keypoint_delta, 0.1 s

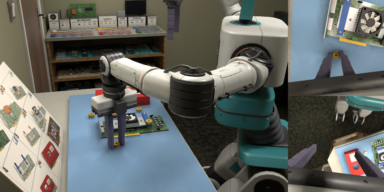R 123 267 1227, 0 100 0, -26 0 -97, 128. L -86 515 778, 0 100 0, 83 0 56, 26. Base. Camera 1393, 0 41 91, 100 0 0

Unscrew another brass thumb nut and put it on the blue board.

R500500500 L500500500505500503495500497 B500500500
